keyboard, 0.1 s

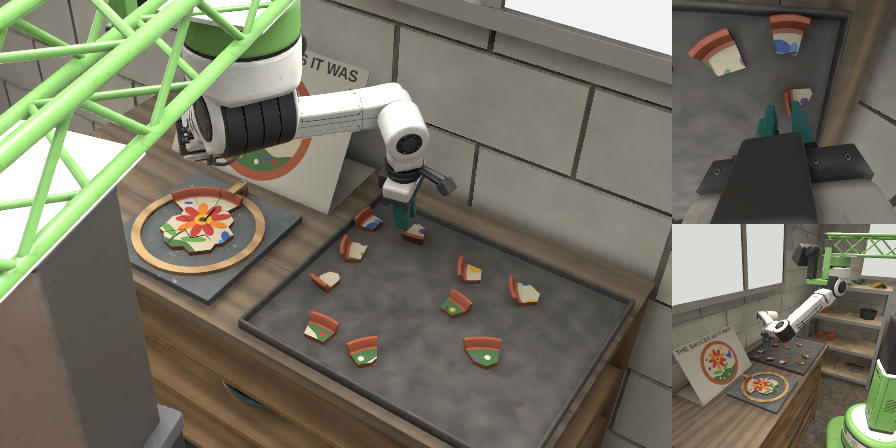R 138 1039 1294, 7 98 17, 40 -19 90, 23. Base. Camera 1970, 0 63 77, 100 -1 0

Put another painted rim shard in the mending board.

> d3 f6
